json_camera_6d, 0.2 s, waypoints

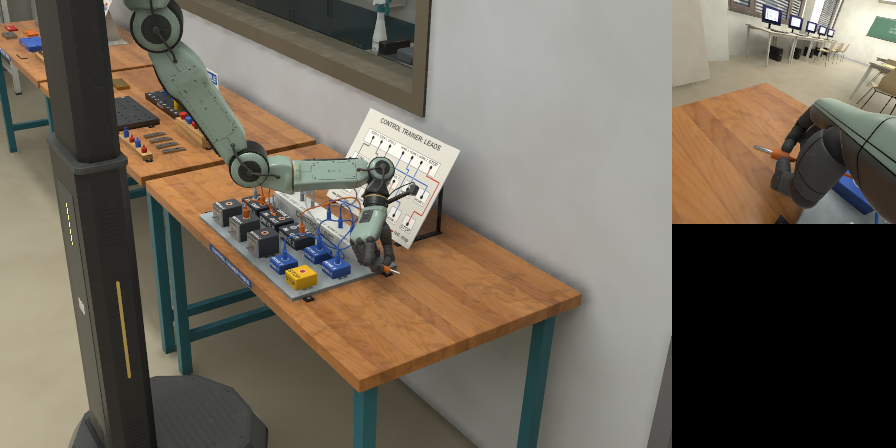R 118 118 2092, 26 95 15, -58 28 -77, 1, tips 23 41 128, 24 68 131, 8 54 76, -13 51 67. Base. Camera 1078, 1 -90 -44
{"arm": {"position": [0.118, 0.118, 2.092], "rotation": [0.770, -0.118, -0.627, -0.580, 0.278, -0.766], "gripper": 0.001, "thumb": [0.023, 0.041, 0.128], "index": [0.024, 0.068, 0.131], "middle": [0.008, 0.054, 0.076], "ring": [-0.013, 0.051, 0.067]}, "base": [0.000, 0.000, 0.000]}

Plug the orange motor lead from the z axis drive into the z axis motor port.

{"arm": {"position": [0.119, 0.086, 2.077], "rotation": [0.766, -0.132, -0.630, -0.578, 0.288, -0.763], "gripper": 0.000, "thumb": [0.024, 0.050, 0.124], "index": [0.026, 0.060, 0.127], "middle": [0.008, 0.054, 0.077], "ring": [-0.013, 0.051, 0.067]}, "base": [0.000, 0.000, 0.000]}
